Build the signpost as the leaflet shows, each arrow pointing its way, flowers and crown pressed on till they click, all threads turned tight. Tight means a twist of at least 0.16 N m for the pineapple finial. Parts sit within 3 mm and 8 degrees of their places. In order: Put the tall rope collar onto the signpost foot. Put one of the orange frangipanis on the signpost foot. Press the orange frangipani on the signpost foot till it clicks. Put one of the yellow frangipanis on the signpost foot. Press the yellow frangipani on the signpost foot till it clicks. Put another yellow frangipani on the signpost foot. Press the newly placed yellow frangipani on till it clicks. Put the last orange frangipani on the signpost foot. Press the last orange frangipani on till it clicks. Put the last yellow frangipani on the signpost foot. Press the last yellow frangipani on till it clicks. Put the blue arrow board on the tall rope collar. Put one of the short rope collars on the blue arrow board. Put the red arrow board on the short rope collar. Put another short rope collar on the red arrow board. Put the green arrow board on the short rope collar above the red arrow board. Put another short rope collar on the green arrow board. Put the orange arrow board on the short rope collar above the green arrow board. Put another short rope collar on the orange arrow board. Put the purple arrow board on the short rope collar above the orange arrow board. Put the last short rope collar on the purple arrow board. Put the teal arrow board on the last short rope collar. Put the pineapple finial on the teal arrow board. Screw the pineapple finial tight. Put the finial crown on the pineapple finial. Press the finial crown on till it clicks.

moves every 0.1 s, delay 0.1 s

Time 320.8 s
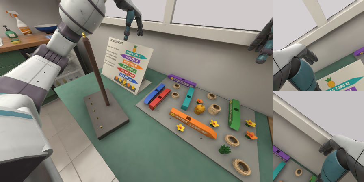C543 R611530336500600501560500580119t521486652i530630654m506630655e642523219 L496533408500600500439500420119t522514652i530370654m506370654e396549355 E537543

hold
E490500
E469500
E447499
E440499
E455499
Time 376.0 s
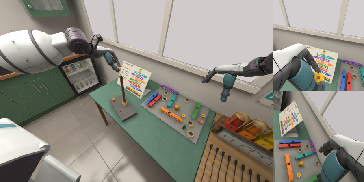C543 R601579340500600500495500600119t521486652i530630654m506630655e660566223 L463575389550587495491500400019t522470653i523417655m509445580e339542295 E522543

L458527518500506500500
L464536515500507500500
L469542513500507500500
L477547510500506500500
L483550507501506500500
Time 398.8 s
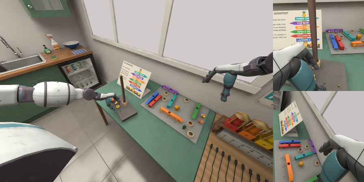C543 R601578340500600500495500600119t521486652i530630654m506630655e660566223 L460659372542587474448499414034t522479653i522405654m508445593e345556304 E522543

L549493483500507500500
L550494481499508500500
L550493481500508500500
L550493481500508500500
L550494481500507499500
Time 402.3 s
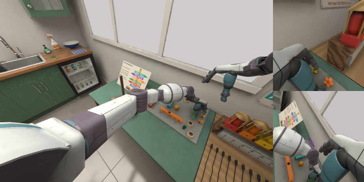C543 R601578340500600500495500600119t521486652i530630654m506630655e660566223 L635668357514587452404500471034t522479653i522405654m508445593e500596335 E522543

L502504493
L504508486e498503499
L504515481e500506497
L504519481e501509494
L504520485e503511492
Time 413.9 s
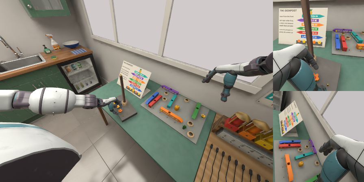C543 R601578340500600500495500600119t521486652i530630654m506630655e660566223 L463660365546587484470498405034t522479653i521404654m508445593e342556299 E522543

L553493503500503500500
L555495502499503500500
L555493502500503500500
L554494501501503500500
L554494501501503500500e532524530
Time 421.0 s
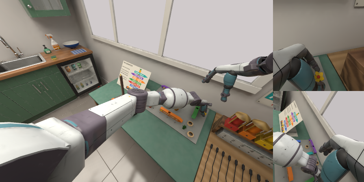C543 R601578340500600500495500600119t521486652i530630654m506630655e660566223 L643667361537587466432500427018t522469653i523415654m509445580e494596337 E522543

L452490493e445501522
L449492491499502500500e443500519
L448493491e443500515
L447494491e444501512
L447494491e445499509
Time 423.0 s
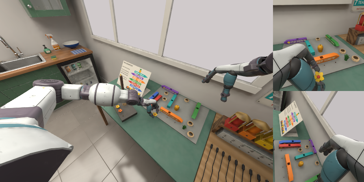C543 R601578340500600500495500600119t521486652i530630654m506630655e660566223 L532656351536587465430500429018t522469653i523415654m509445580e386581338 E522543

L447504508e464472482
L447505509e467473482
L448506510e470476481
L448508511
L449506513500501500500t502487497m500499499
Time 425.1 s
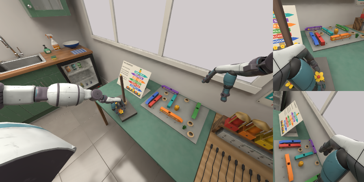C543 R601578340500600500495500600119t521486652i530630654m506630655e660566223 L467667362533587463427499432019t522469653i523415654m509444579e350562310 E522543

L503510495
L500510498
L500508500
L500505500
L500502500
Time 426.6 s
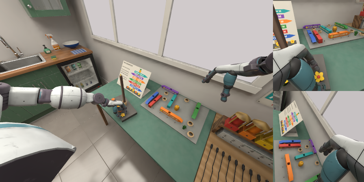C543 R601578340500600500495500600119t521486652i530630654m506630655e660566223 L469673360533587463427499432022t522471653i523413654m509444579e351564311 E522543

L500497500t500506500m500502509
L500493500m500502509
L499488499m500501508
L495488495m500500505
L490492490t499500500m500499504
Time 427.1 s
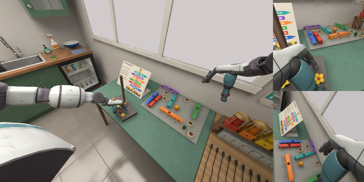C543 R601578340500600500495500600119t521486652i530630654m506630655e660566223 L468669360533587463427499432030t522477653i522407654m509446590e349562309 E522543

L486497487
L487501487
L491507492m500500501
L497511497
L500513499
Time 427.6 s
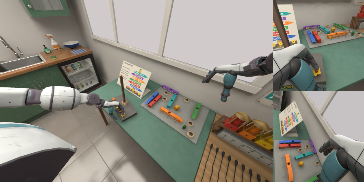C543 R601578340500600500495500600119t521486652i530630654m506630655e660566223 L463669355533587463427499432031t521477653i522407654m509445592e346559306 E522543

L499516499i499499501
L499515498i498498501
L498514496498500502500i497496501
Li496495501
L499514497i496495501
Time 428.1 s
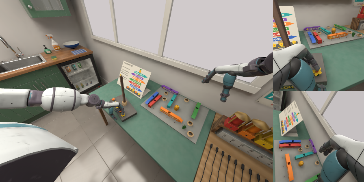C543 R601579341500600500495500600119t521486652i530630654m506630655e660566224 L463670356536587465427503431029t521477653i524410654m509445593e346561306 E522543

R501497502 L499513497t500502500i496493501
R504492500500502500500 L499507497t500503500i495491501
R508484498500505500500 L498500498i495490501
R515472495500508500500 L498493501i496490501
R521463491500511500500 L499485503498501502500
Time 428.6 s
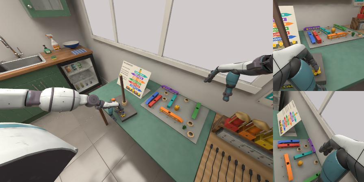C543 R603575339500600500499500600119t521486652i530630654m506630655e660564222 L462669354535587465427501431033t521479653i521406655m509445593e346560305 E522543

R524459489500512500500 L502475498499504501500i499501500
R524462488499511500500 L506471491499508501500i501505499
R519471491499509499500 L513474483500512501500i501506499
R512481495500506499500 L520479476500516500500
R506492499500503500500 L523482472499518500500e507500511
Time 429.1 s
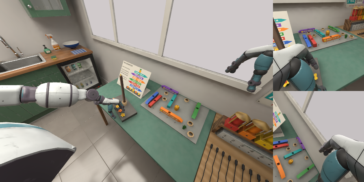C543 R615555334500600500520500598119t521486652i530630654m506630655e662555221 L466656350528587460418500442035t521480653i521404654m509445593e345556304 E522543

L525482470499518500500
L526481470499519500500
L525482468499519500500
L524481470499518500500
L521483473499516500500
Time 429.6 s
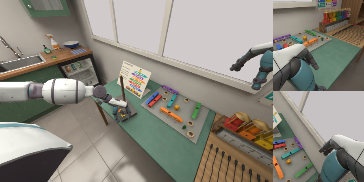C543 R616554333500600500521500598119t521486652i530630654m506630655e662555220 L477647334514587453404499470035t521480653i521404654m509445593e349558310 E522543

L516488480499513500500
L511492487499509500500
L506496493
hold
hold
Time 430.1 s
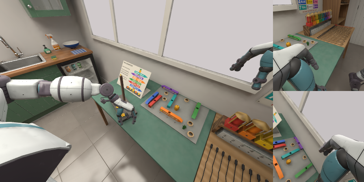C543 R616554333500600500521500598119t521486652i530630654m506630655e662555220 L484641325504587451400499490035t521480653i521404654m509445593e354560316 E522543

hold
hold
B500501500
B500503500
B499506500
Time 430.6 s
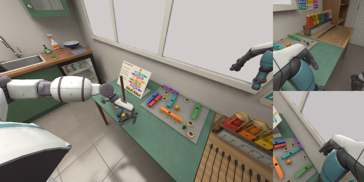C543 R616554333500600500521500598119t521486652i530630654m506630655e662555220 L484641325504587450400499490035t521480653i521404654m509445593e354560316 E522543

B499509500
B499511501
B499514501
B499516500
B499518500
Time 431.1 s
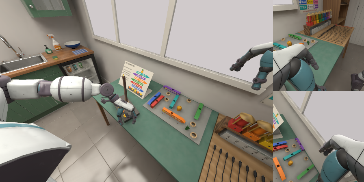C543 R616554333500600500521500598119t521486652i530630654m506630655e662555220 L484641325504587450401499490035t521480653i521404654m509445593e354560316 E522543

B499520501
B499522501
B499524501
B498526501
B498528501
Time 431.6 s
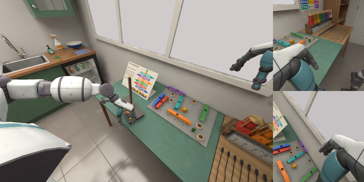C543 R616554333500600500521500598119t521486652i530630654m506630655e663555220 L484641325504587450401499490035t521480653i521404654m509445593e356560316 E522543

B498530501
B498531501
B498533501
B498534501
B497536501
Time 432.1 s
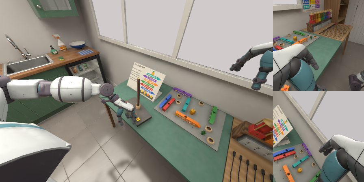C543 R616554333500600500521500598119t521486652i530630654m506630655e662555220 L484641325504587450401499490035t521480653i521404654m509445593e354560316 E522543

B497537501
B498537501
B498538501
B497539502
B497539502
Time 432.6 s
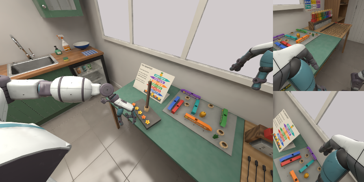C543 R616554333500600500521500598119t521486652i530630654m506630655e664555219 L484641325504587450401499490035t521480653i521404654m509445593e356560316 E522543

B497540501
B498540501
B498540501
B497540502
B497539501
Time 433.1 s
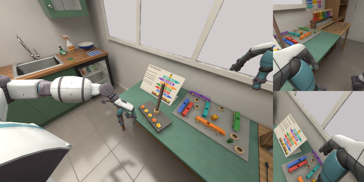C543 R616554333500600500521500598119t521486652i530630654m506630655e664555219 L484641325504587450401499490035t521480653i521404654m509445593e357560316 E522543

B497539501
B497538501
B498538502
R500500500 B498537501
B498536501
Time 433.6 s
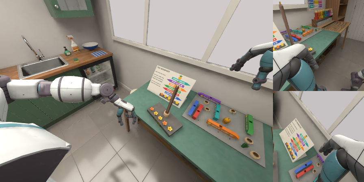C543 R616554333500600500521500598119t521486652i530630654m506630655e664555220 L484641325504587450401499490035t521480653i521404654m509445593e356561316 E522543

B498534501
B498533501
B497532501
B498530501
B498528501
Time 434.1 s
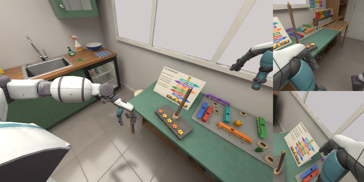C543 R616554333500600500521500598119t521486652i530630654m506630655e664555220 L484641325504587450401499490035t521480653i521404654m509445593e356560316 E522543

B498527501
B498525501
B499523501
B499521501
B499519501
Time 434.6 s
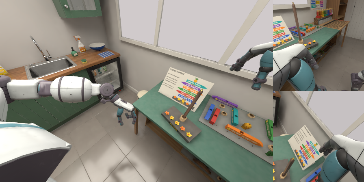C543 R616554333500600500521500598119t521486652i530630654m506630655e663555220 L485641325504587450401499490035t521480653i521404654m509445593e356561316 E522543

B499516500
B499514500
B499511500
B499509501
B499507501
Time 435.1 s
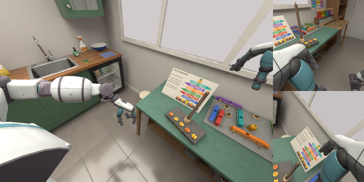C543 R616554333500600500521500598119t521486652i530630654m506630655e663555220 L485641325504587450401499490035t521480653i521404654m509445593e355561316 E522543

B500504500
hold
hold
hold
L500500500
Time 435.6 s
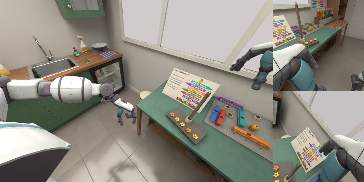C543 R616554333500600500521500598119t521486652i530630654m506630655e662555220 L484641325504587450401499490035t521480653i521404654m509445593e354560316 E522543

hold
hold
hold
hold
hold
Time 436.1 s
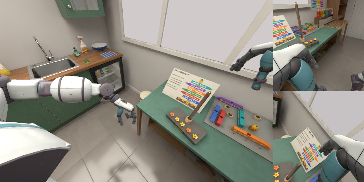C543 R616554333500600500521500598119t521486652i530630654m506630655e662555220 L484641325504587450401499490035t521480653i521404654m509445593e354561316 E522543

E494500
E474501
E443501
E409502
E381502
